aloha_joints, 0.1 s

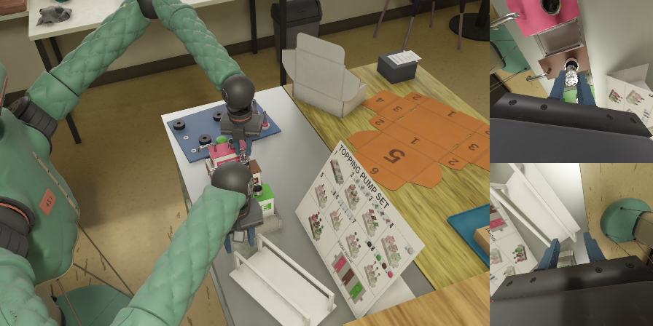R joints 119 59 -108 121 -74 89 -40, 639 -282 201, 0 0 -100, -99 -17 0, 46. L joints 120 33 -112 110 112 -78 139, 702 61 192, 0 0 -100, 94 -34 0, 23. Torso joints 520. Camera 597 -959 1082, 8 73 -68, 99 -16 -6
[2.092, 0.584, -1.947, 1.916, 1.949, -1.360, 2.433, 0.20, 2.084, 1.037, -1.880, 2.111, -1.291, 1.557, -0.706, 0.42, 0.520]

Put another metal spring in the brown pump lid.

[2.091, 0.588, -1.948, 1.916, 1.948, -1.361, 2.430, 0.19, 2.084, 1.037, -1.880, 2.112, -1.291, 1.557, -0.705, 0.42, 0.520]
